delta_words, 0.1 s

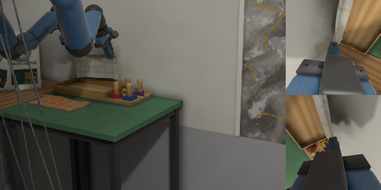R -153 380 2033, 26 87 41, 48 -49 73, 3. L -316 383 2139, 26 88 40, -48 48 -74, 2. Base. Camera 1360, -1 27 96, 100 2 0

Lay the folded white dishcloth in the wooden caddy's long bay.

R right 9 down 21 away 12 tipaway 1 tipright 1 open 3 L right 8 down 20 away 12 tipaway 1 ccw 1 close 2 B500500500
